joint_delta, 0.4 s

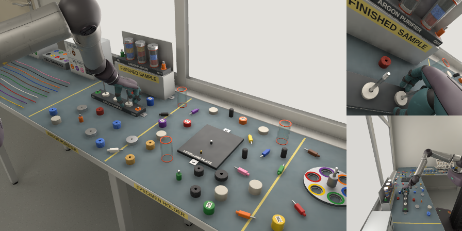R joints 14 77 47 90 55 -46 -75, 620 156 34, 0 0 -100, 100 -7 0, 41, tips 15 17 124, 24 74 125, 6 73 125, -10 41 64, -21 39 56. Torso joints 784. Base. Camera 103 -806 665, 51 66 -55, 78 -63 -4

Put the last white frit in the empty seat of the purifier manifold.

R514437523532564495463497t500503500i500499500m501501501r500500502l500500503 B500500500
